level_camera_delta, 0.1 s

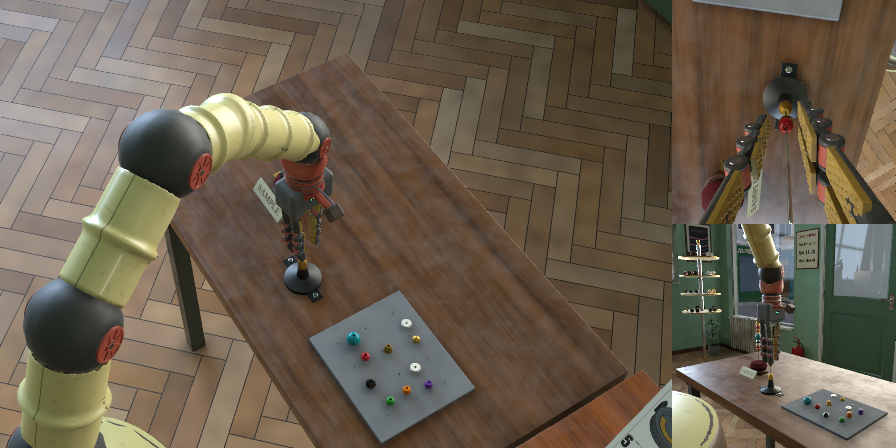R -31 1473 1045, 0 100 -1, -75 -1 -66, 29. Camera 1602, 1 81 59, 100 -2 0

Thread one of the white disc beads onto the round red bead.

R524486477500504500500
